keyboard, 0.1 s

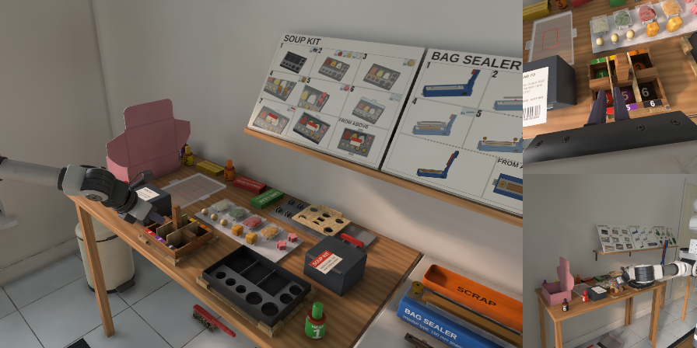R -275 577 865, 43 74 51, 77 -1 -64, 13. Base. Camera 660, 1 44 90, 100 -3 0

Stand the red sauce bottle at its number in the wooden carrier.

> a8 r12 w8 k1 q3
